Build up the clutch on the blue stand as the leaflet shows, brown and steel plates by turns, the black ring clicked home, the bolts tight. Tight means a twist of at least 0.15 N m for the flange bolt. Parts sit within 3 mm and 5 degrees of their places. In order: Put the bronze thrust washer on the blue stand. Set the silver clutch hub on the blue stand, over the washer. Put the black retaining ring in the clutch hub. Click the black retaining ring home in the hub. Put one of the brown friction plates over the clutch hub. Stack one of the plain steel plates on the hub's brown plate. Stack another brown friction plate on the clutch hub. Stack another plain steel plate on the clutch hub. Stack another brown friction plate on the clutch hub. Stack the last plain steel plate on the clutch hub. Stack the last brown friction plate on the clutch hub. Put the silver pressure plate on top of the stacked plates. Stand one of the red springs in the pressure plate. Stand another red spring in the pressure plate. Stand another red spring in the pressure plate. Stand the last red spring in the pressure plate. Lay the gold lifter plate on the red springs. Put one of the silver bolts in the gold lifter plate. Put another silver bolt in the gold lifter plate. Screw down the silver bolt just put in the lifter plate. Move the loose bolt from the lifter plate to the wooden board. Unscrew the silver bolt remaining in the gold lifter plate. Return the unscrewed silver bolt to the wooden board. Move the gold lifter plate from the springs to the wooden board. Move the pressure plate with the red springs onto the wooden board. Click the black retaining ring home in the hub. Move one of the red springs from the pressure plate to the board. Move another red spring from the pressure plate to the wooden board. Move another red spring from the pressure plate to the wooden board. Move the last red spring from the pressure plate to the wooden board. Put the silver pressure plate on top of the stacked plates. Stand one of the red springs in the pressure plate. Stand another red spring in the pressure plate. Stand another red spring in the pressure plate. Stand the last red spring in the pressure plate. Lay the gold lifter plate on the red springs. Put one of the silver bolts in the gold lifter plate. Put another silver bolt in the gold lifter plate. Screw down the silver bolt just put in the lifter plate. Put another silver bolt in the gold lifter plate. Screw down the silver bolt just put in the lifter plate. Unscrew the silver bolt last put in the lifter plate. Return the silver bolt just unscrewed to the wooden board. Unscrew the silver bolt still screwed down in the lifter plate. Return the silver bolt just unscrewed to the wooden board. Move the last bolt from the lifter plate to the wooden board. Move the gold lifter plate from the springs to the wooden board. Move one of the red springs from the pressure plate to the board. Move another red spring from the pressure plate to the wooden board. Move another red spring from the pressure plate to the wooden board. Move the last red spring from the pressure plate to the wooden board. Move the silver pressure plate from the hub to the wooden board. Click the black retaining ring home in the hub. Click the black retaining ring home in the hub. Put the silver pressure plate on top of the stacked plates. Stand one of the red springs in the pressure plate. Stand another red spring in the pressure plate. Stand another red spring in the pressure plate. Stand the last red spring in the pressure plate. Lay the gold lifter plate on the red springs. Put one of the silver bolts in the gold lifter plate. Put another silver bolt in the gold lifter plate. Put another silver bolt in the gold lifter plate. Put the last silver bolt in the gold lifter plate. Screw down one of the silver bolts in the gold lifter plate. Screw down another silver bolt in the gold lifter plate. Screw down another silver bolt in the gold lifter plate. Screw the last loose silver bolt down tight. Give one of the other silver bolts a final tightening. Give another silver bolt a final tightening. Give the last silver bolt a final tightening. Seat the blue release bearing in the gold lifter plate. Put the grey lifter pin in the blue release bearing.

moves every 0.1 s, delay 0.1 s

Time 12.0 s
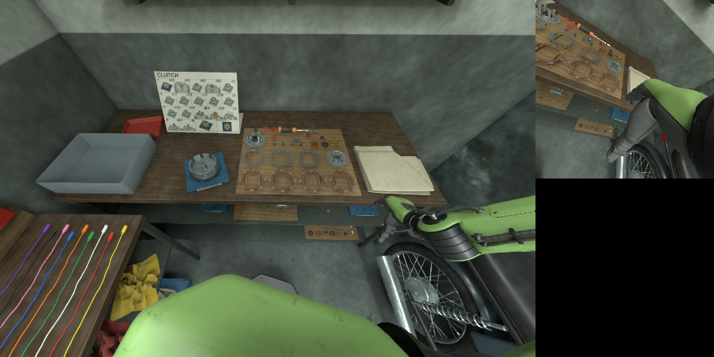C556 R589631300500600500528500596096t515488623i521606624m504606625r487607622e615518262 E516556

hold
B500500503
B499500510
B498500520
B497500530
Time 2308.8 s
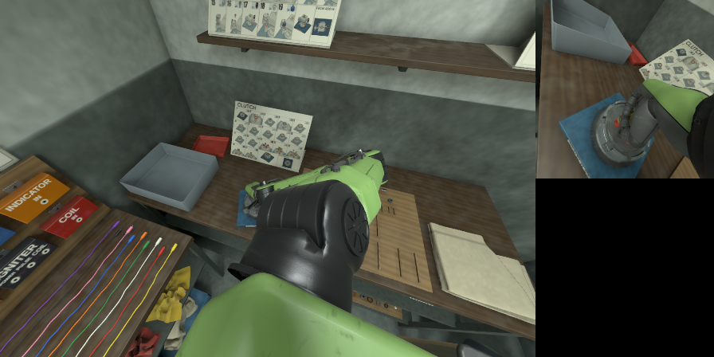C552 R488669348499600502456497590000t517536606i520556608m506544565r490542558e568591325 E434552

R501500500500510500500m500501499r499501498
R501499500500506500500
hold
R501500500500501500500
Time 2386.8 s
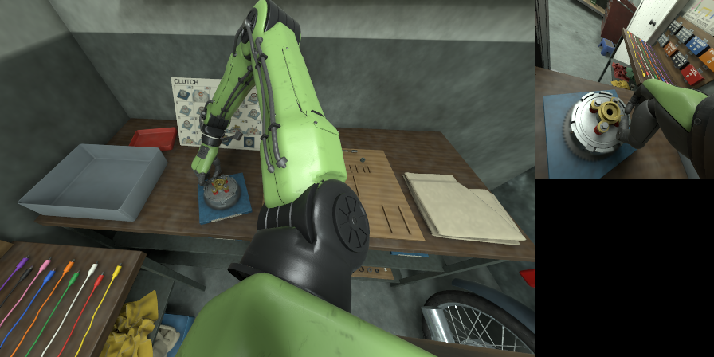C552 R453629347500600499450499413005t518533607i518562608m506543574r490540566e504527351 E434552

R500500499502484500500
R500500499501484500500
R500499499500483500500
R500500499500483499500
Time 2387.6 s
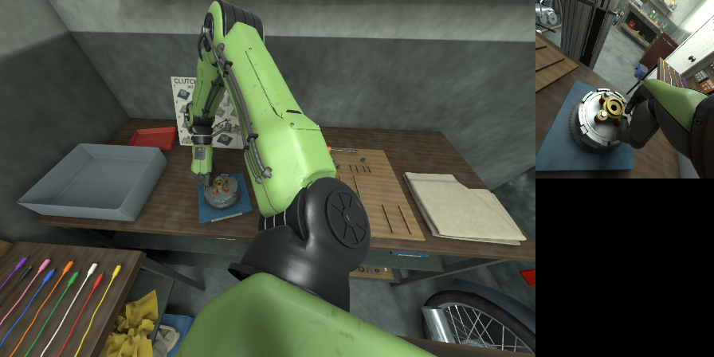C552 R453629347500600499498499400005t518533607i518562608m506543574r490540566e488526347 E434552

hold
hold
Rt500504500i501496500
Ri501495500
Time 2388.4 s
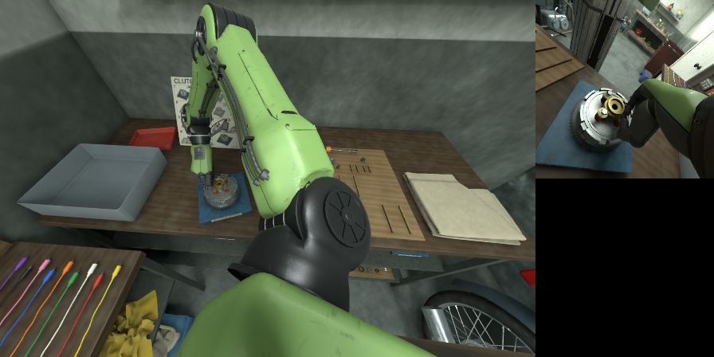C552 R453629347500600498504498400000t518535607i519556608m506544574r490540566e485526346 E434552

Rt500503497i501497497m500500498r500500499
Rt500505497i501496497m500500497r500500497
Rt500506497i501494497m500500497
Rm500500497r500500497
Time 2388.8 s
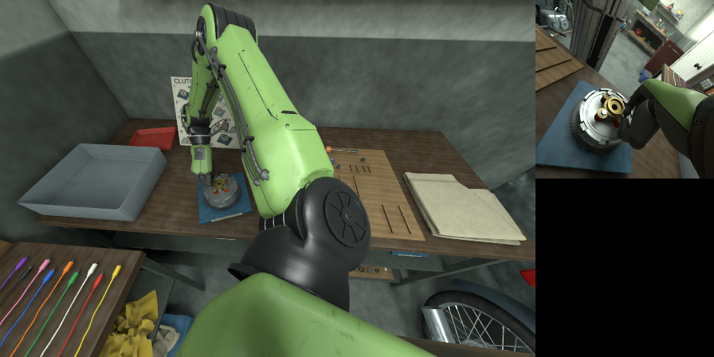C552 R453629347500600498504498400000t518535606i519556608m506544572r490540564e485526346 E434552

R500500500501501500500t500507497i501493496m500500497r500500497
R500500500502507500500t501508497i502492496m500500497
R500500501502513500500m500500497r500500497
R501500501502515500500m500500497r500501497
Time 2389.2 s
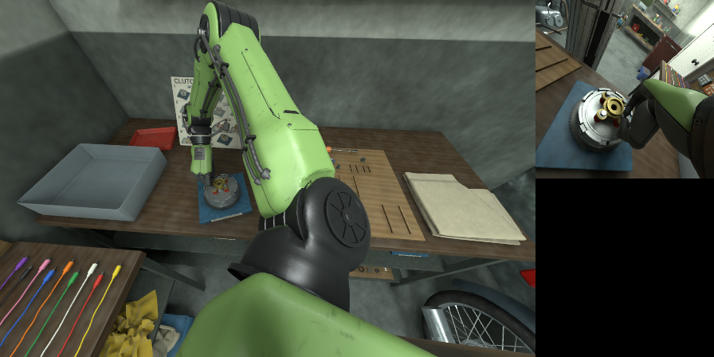C552 R453629347500600500496500400000t518535606i519556608m506544568r490540561e487526347 E434552

R501500500502515500500
R501500500501516500500m500500497r500501498
R500501501500516500500
R500501501499516501500
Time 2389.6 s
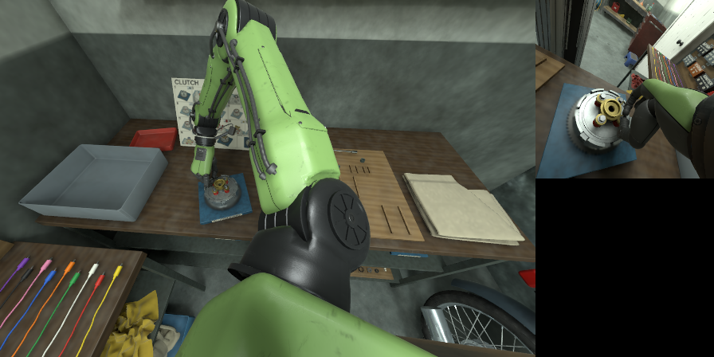C552 R453630347500600502473502404000t518535606i520556608m506544565r490541558e494525349 E434552

R501501501499516501500i500492495m500501498r500501499
R501500501498516500500
R501500501498516500500
R500501501497516500500
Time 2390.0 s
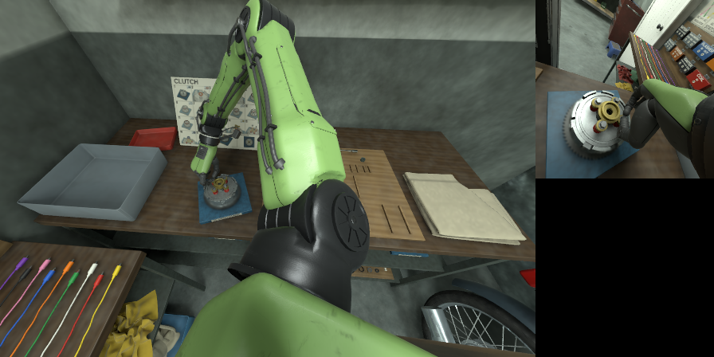C552 R453629348500600500451500413000t518536606i519556608m506545563r490542556e502526351 E434552

R500500501496516500500
R500500501496516499500
R501500501496516499500
R500500501495516499500
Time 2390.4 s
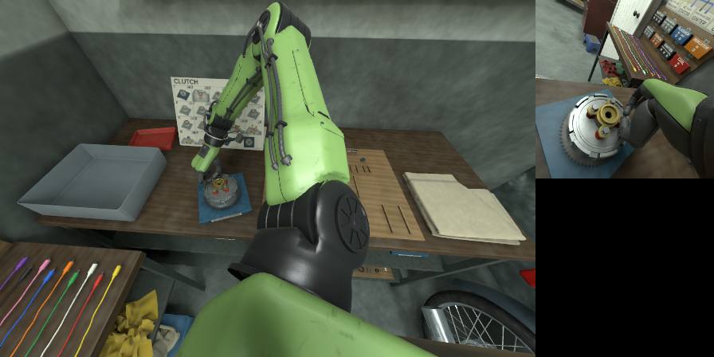C552 R453629348500600494432496427000t518536606i519556608m506545563r490542556e509528352 E434552

R500501501495514499500t501505497i501494496r500501499
R501501501497509499500t500502499i500498499r500501500
R500500501498503500500t500499500i500501500r500499500
R500500500t500497500i500502500r500499501
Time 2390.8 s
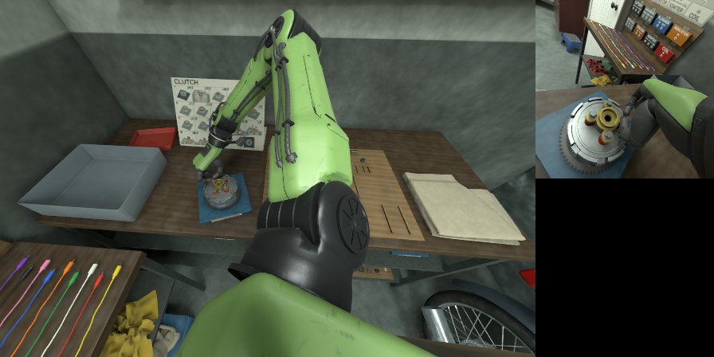C552 R453630348500599488420493440000t518536606i519556608m506545563r490543556e515530353 E434552

Rt500495502i500504500
Rt500498500i499505500m500500501r500500501
Rm500499505r500499505
Rm500499506r500499505
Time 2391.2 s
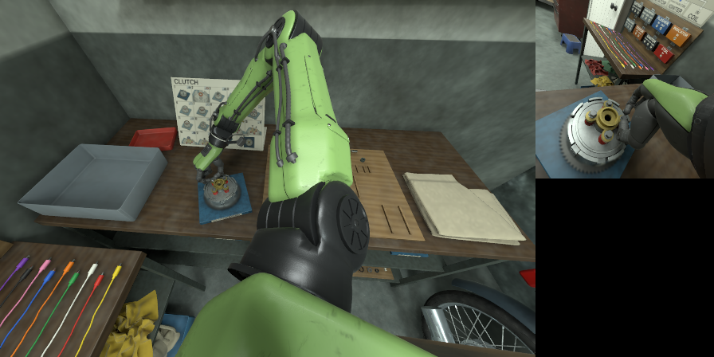C552 R453630348500599488421493440005t518532607i519561608m506545563r490542557e516531353 E434552

Rm500500506r500499506
Rm500500506r500499505
Rm500500505
Rm500500502
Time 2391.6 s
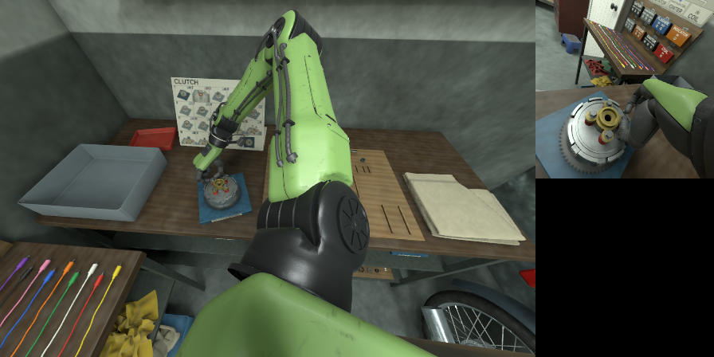C552 R453630348500599488421493440005t518533606i518562608m506544571r490540564e516531353 E434552

Rm500500502r500500501
R500500500501499500500
R500500500503494500500
R500500499505488501500
R499500498505485501500
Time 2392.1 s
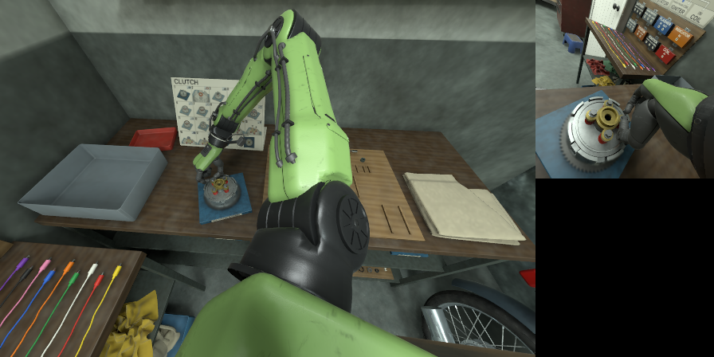C552 R453630348500599490423494437005t518533606i518562608m506544574r490540566e514530353 E434552

R499500499505484501500
R500499499504484500500
R500500499504484500500
R500500499503484500500
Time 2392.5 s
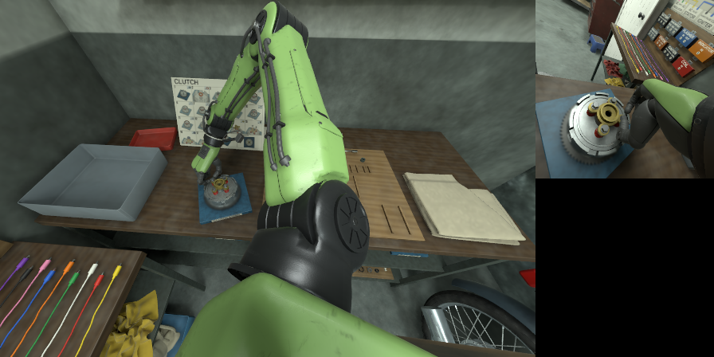C552 R453630348500600497440498420005t518533606i518562608m506544574r490540566e507527352 E434552

R500500499502484500500
R500500499502484500500
R500500499501485500500
R500500499501485500500
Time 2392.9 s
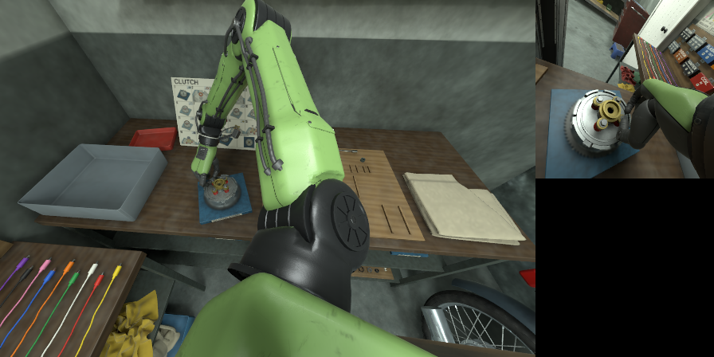C552 R453630347500600501461501408005t518533606i518562608m506544574r490540566e499526350 E434552

R500500500500484500500
R500500500500484500500
R500500499499484499500
R500499499498484499500
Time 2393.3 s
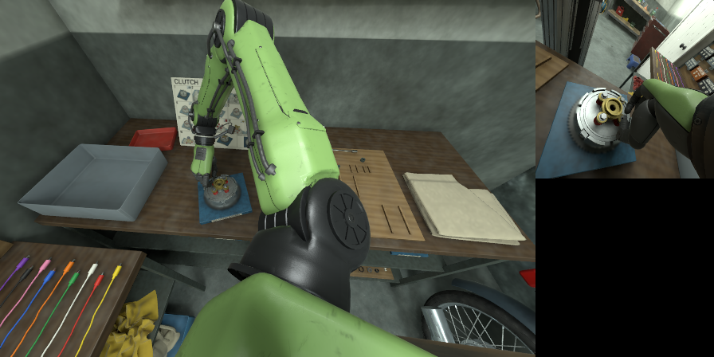C552 R453630347499600502484501401005t518533606i518562608m506544574r490540566e492525348 E434552

R500500499498486500500
R500500500499491500500
hold
R500500500500500500500
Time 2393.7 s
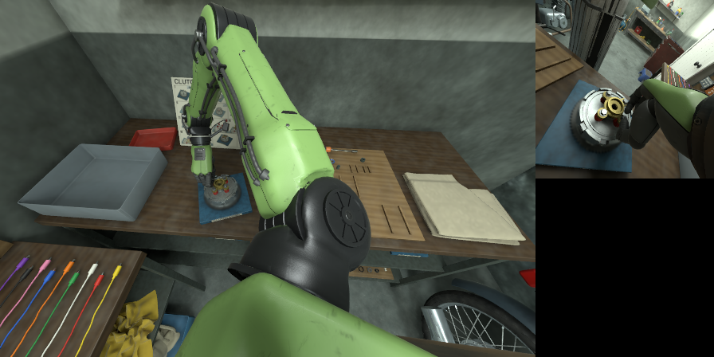C552 R453630347500600499503499400005t518533606i518562608m506544574r490540566e485527346 E434552

Rt499503501i500495500
Rt500504501
Ri501494499
Ri501494500
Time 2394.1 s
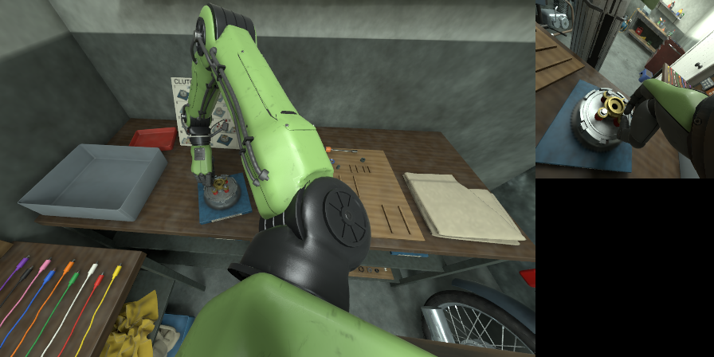C552 R453630347500600499504499400001t517535607i518559609m506544574r490540566e485527346 E434552

Rt500497499i500499499
Rt500500498i500497498r500500499
R500500500t500502497i500497497m500500498r500500498
Rt501504498i501496497m500500497r500500497
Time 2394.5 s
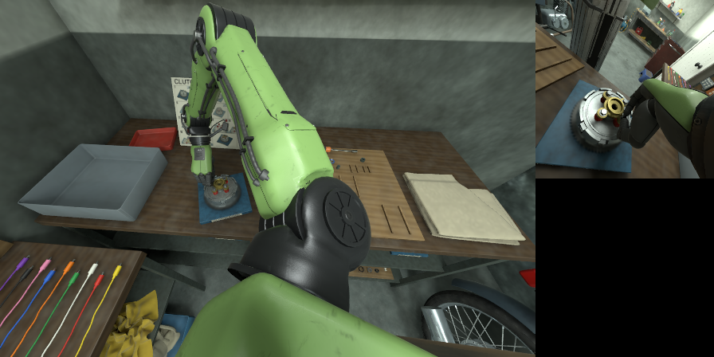C552 R453630347500600499503499400000t518535606i519556608m506544574r490540565e485527346 E434552

R500500500500501500500t501504499i501495498m500500497r500500497
R500500500501507500500t500505498i501494497m500500497r500500497
R500500500502513500500i501493497m500500497r500500497
R500500501502516500500t500507497i501493496m500500497r500500497
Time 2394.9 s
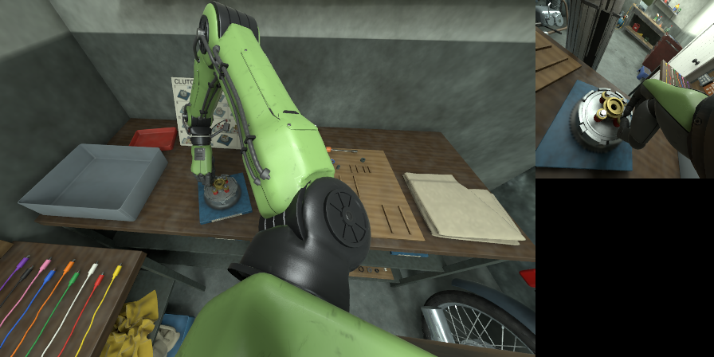C552 R453630347500600500496500400000t518535606i519556608m506544570r490540562e486526347 E434552

R500500501501517500500t501507497i502492496m500500497r500501497
R500500501501517501500t501508496m500500497
R500500501500517501500
R501500501499517500500m500500497r500501498
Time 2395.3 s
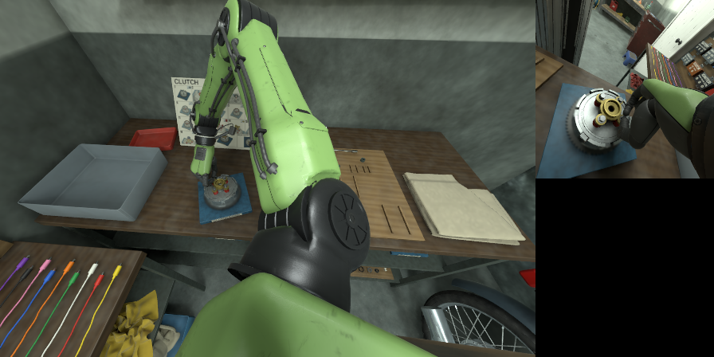C552 R453630347500600502472502404000t518535606i520556608m507544566r490541558e494525349 E434552

R500500501498517500500
R500500501498517500500
R500500501497517500500i500491495m500501499r500501499
R500500501497516500500
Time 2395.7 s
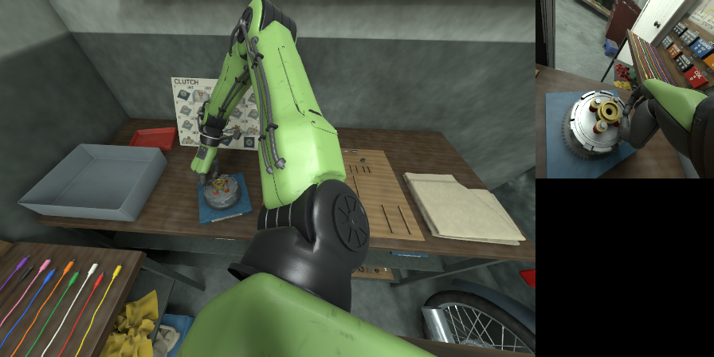C552 R453630348500600500448500414000t518535606i520556608m507544564r490542557e503526351 E434552

R500500501496516500500
R500500501495516499500
R500500501495517499500
R500501501494516499500
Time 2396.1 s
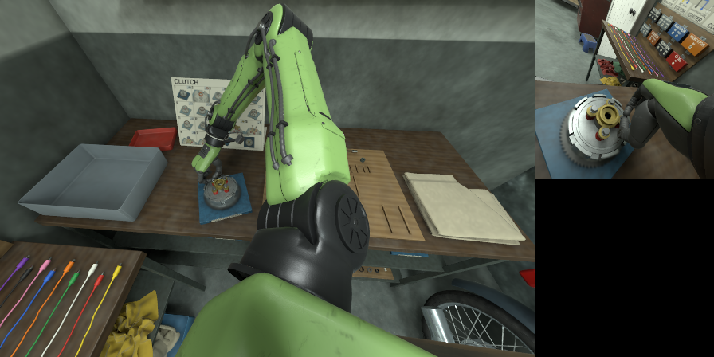C552 R453630348501600493429496430000t518536606i518556609m507545563r490543556e511528353 E434552

R501500502494515499500t500505497i501494496
R500500501496509499500t500502499i500498499
Rt500499500i500501500
R500500500500501500500t500497500i500502500
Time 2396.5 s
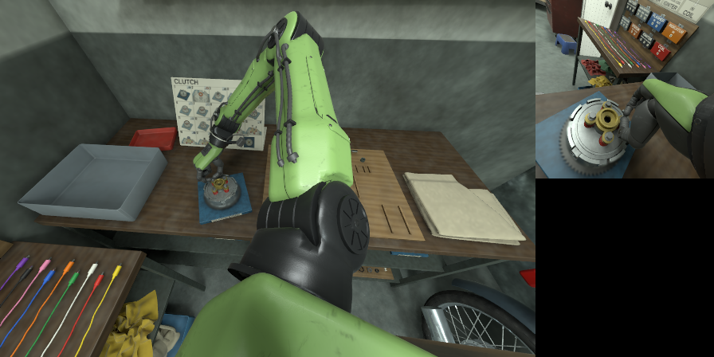C552 R453629348500599486418492444000t518536606i518556609m507545563r490543556e516531353 E434552

Rt500495502i499504500
Rt500497501i499505500m500500502r500499501
Rt500499500m500499505r500499505
R500500500m500500506r500497506
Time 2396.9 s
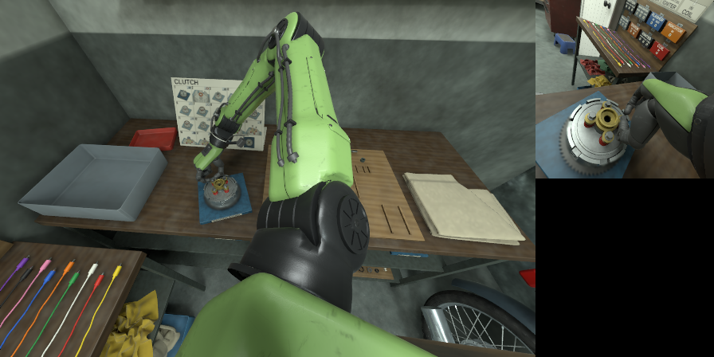C552 R453630348500599486417492444006t518532607i518561609m507545564r490542557e517531354 E434552

Rm500500506r500498506
Ri500500499m500500506r500499505
Rm500500502
Rm500500502r500500502
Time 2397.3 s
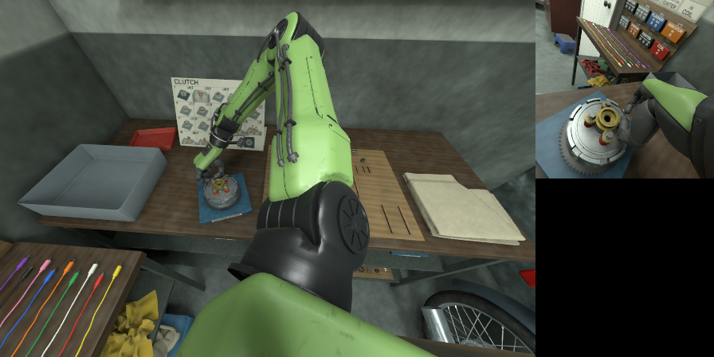C552 R453630348500599486417492444006t518532606i518562608m507544572r490540564e517531353 E434552

Rm500500502r500500501
R500500499500498500500r500500501
R500500499503493501500
R499500499505487501500
R499500499506484501500
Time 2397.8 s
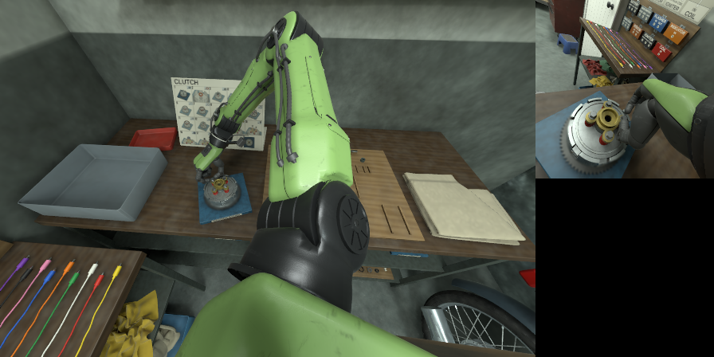C552 R453630348500599488420493440005t518532606i518562608m507544574r490540566e516531353 E434552

R499500499506483501500
R500500499505483501500
R500500498504483501500
R500500498503484500500
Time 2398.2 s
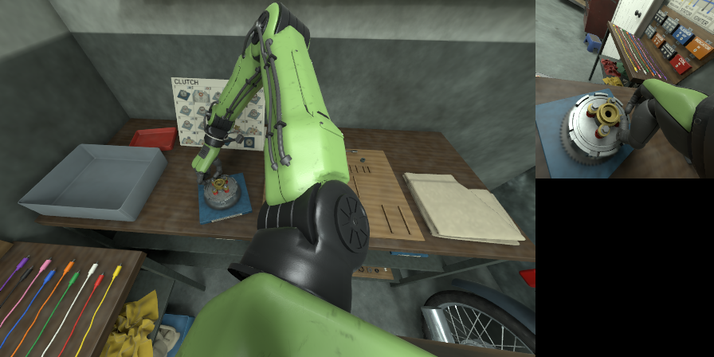C552 R453630348500600497437498422005t518532606i518562608m507544574r490540566e508528352 E434552

R500500499503484500500
R499500499502483500500
R500500499501483500500
R500499499501483499500
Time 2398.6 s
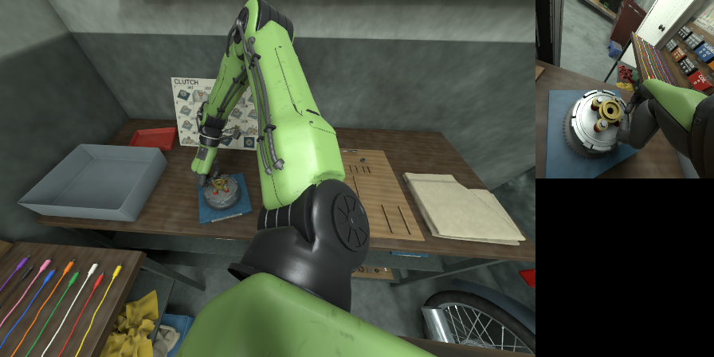C552 R453630347500600501459501409005t518532606i518562608m507544574r490540566e500526350 E434552

R500499500501484499500
R500500499500484500500
R501500499499483500500
R501500500498483500500
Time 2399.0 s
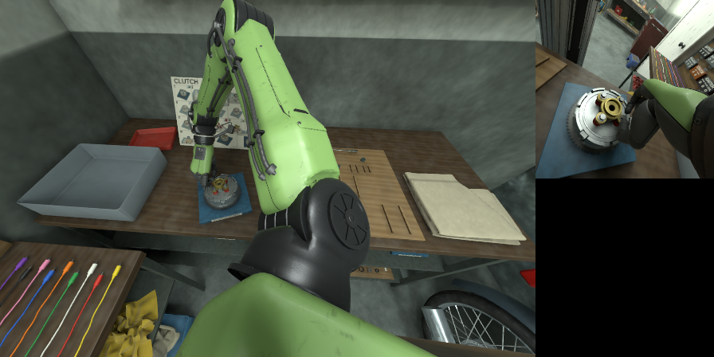C552 R453629347500600501482501402005t518532606i518562608m507544574r490540566e492525348 E434552

R500500500498485500500
R500500500499491500500
R500500499
hold
